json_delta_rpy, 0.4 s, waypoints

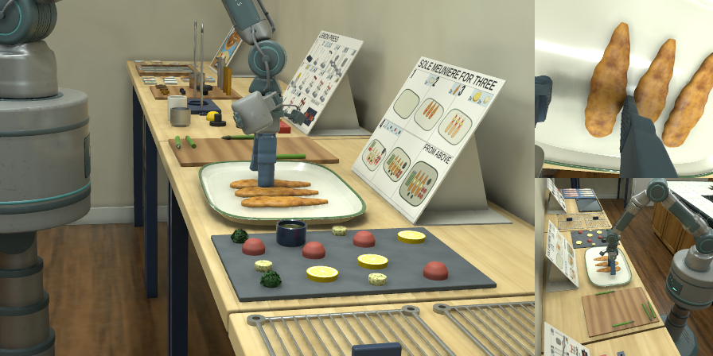R 501 -295 23, -1 -8 -100, -13 -99 8, 90. Base. Camera 33 -1804 430, 29 93 -25, 96 -29 3

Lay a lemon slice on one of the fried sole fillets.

{"arm": {"position": {"x": -3.4, "y": -0.2, "z": 67.4}, "rotation": {"roll": 0.4, "pitch": -0.5, "yaw": 5.5}}}
